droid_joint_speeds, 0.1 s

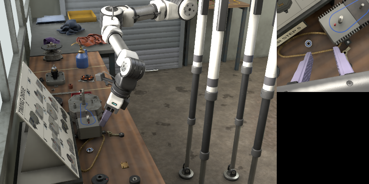R joints -22 89 -103 87 -114 91 120, 580 496 108, 46 -7 -89, -14 -99 1, 43. Torso joints 635. Base. Camera 491 1485 690, -3 -90 -43, -100 3 0

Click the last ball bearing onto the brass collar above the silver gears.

[-0.34, -0.23, -0.10, -0.86, -0.10, -0.33, -0.37, 0.61, 0.000, 0.000, 0.000, 0.00]
